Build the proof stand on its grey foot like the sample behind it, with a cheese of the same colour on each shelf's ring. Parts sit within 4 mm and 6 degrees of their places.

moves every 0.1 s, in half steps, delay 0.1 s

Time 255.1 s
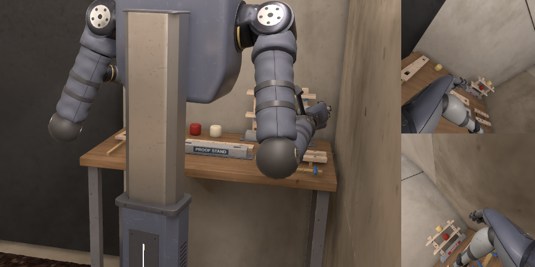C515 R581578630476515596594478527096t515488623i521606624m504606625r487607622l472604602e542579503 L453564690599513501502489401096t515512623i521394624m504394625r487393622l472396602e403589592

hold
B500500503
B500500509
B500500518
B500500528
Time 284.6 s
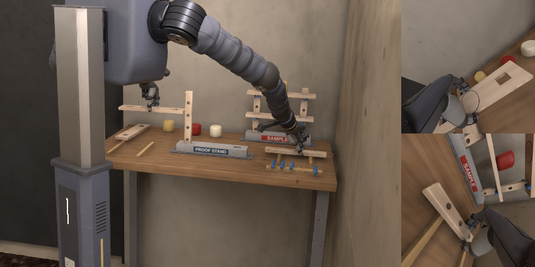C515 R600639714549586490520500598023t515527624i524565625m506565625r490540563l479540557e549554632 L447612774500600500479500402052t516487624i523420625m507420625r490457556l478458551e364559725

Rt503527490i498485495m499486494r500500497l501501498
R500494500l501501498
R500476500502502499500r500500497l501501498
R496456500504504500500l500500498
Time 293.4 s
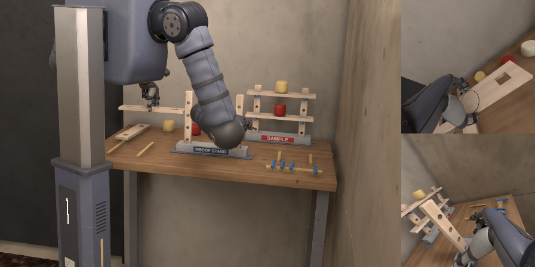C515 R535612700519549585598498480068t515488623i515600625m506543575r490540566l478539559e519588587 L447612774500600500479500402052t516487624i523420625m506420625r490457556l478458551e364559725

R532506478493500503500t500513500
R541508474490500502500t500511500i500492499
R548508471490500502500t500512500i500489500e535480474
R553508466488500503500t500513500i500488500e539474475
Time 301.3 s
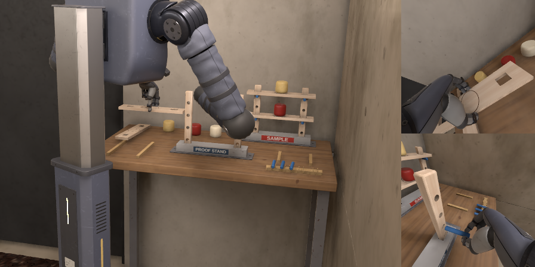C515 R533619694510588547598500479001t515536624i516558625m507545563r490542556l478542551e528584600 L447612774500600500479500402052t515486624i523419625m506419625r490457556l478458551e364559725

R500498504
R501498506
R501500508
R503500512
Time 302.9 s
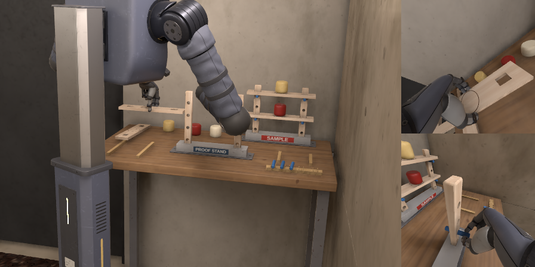C515 R535618705511588547597499478001t515536624i516558625m507545563r490542556l478542551e526584610 L447612774500600500479500402052t515486624i523419625m506419625r490457556l478458551e364559725

Rt500506498i501492497r500501499
hold
hold
R499500498501500502500t500504499i500497499
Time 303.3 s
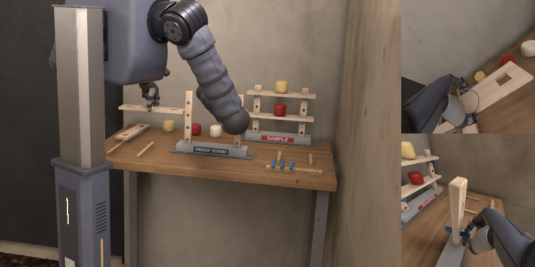C515 R536618706511587547597499478001t515535624i516557625m507545563r490543556l478542551e525584612 L447612774500600500479500402052t515486624i523419625m506419625r490457556l478458551e364559725

Rt500501500i500501500r500499500
R502500499501500502500t500499500i499502500
Rt500498500i499503500
Rt500496500i499504500
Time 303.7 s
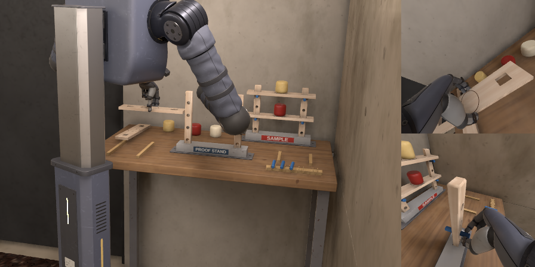C515 R536618706510587548597501478004t515534624i516560625m507545563r490542556l478542551e525584611 L447612774500600500479500402052t515486624i523419625m506419625r490457556l478458551e364559725

R498500496i500503500
R497496477499500498500i500503500m500499504r500498502l501498502e511498485
R498494455t500498500i500502500r500499506l500499503
R523498436m500499508r500499505l501498506
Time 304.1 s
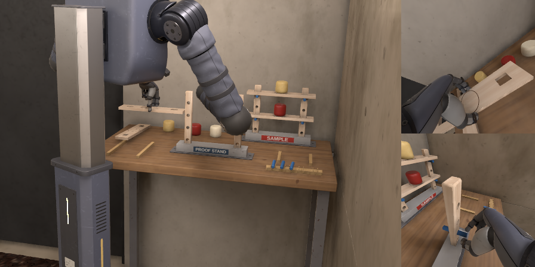C515 R535618702511587547597500478009t515530624i515564625m507544565r490541558l478540553e527584607 L447612774500600499479499402052t515486624i523419625m506419625r490457556l478458551e364559725

R552506428500502500500m500500505r500500504l500500504
R574512429m500500503e539476424
R585516435498502501500m500500502r500500502l500500502e544468429
R590518440498504501500m500500502r500500502e539466433
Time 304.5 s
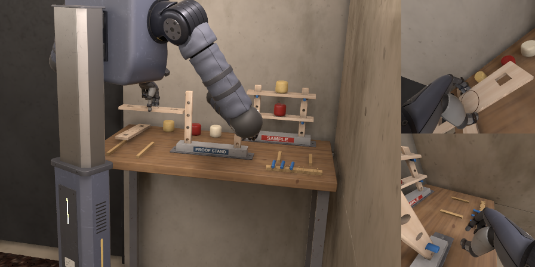C515 R550620686511588547597500476010t515530624i515565625m507544570r490541562l478540557e535580591 L447612774500600500479500402052t515486624i523419625m506419625r490457556l478458551e364559725

R588516441r500500502e534466437
R587516439500502500500m500500502r500500502l500500501e532462438
R587518439500502500500m499500502r500500502e528460444
R585520440498504501500e523462451
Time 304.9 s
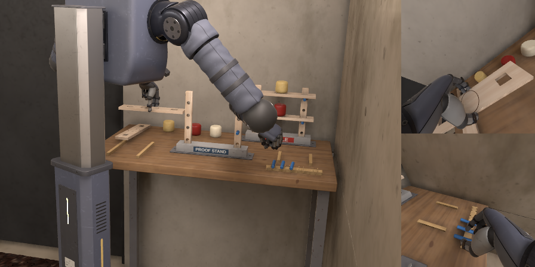C515 R567624675512588546597500475010t515530624i515565625m507544572r490541565l478540558e540574580 L447612774500600500479499402052t515486624i523419625m506419625r490457556l478458551e364559725

R579524446m500500502e518468462
R555532466m500500501l501499501
R526536485
R507524497
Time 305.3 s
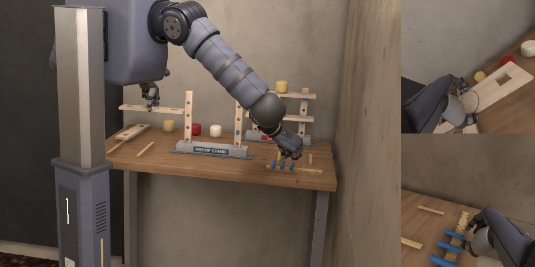C515 R581630665512588545596500473009t515530624i515565625m506543574r490541566l478539559e544567572 L447612774500600500479500402052t515486624i523419625m506419625r490457556l478458551e364559725

R500508500
hold
hold
R501516502
R501532506499502498500
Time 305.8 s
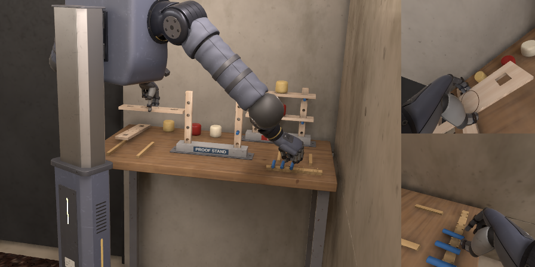C515 R582632665512588545596500473009t515530624i515565625m506543574r490541566l479539560e543569573 L447612774500600500479500402052t515486624i523419625m506419625r490457556l478458551e364559725

R501534508
R502526506
R501514502
Rt500498501
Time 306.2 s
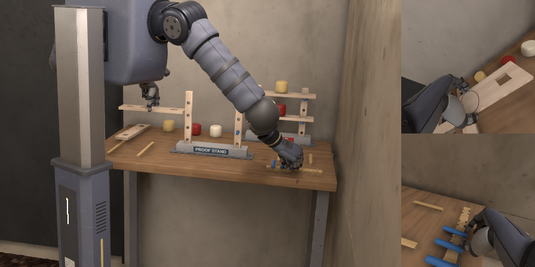C515 R582639666514588545596499472008t515531623i515565625m506543574r490541566l479539560e541572576 L447612774500600500479500402052t515486624i523419625m506419625r490457556l478458551e364559725

hold
hold
R498504501503500501500t499501501i500497500
Rt499502500i500496500
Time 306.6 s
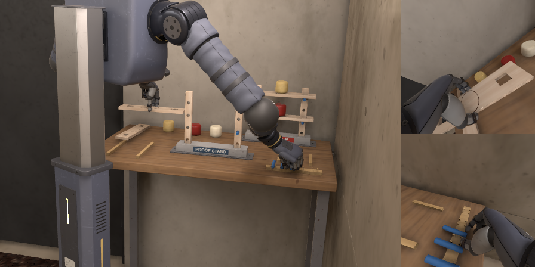C515 R582639666513588545596499472007t516532624i515565625m506543574r490541566l479539560e541572575 L447612774500600500479500402052t515486624i523419625m506419625r490457556l478458551e364559725

R501504502t499502500
R501502502498498501500t499503500i500496500
Ri500496500
Rt499503500i500496500
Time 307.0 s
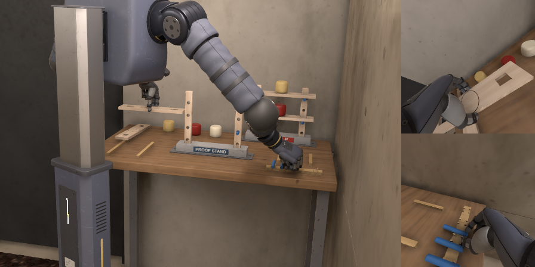C515 R582639666512588546596500473002t515535624i516560626m506543574r490541566l479539560e541572575 L447612774500600500479500402052t515486624i523419625m506419625r490457556l478458551e364559725

Rt500501499i500498499
Rt500506498i501494498m500500498r500500498l500500498
Rt500507497i501492497m500500497r500500497l501500497
Rt500508498
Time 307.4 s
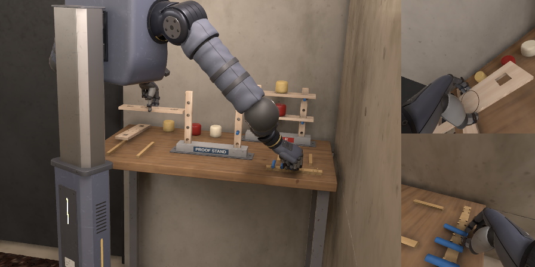C515 R582639666512588546596500473001t515535624i516559625m506544573r490540564l479539558e541572575 L447612774500600500479500402052t515486624i523419625m506419625r490457556l478458551e364559725

Rm500500497r500500497l501501497
Rm500500497r500500497
Rm500500497l500500498
R501498502m500500497r500500497l500500498
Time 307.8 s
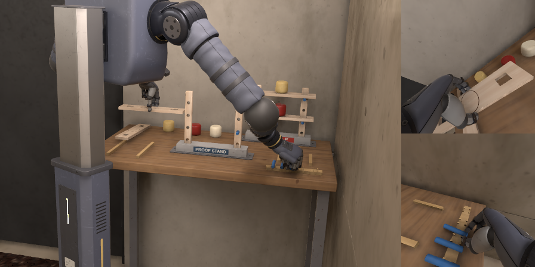C515 R582639666512588546596500473000t515536624i516558625m506544569r490540561l479540555e541572575 L447612774500600500479500402052t515486624i523419625m506419625r490457556l478458551e364559725

R501494502
R498478501t501506498m500500497r500501497l500501498
R488462503501500502500e512486493
R461460510502500506500t502507498m500500497l500501498e507490497
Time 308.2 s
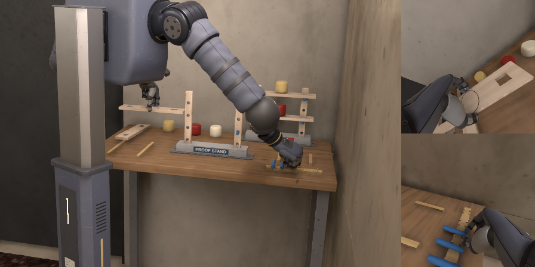C515 R582636667512588546596501473000t515536624i516558625m506544567r490541558l479540553e541571575 L447612774500600500479500402052t515486624i523419625m506419625r490457556l478458551e364559725

R433466520502498510500m500500497r499501498e497502503
R412476527503498512500e489514509
R403484528504498514500
R402488529504496514500
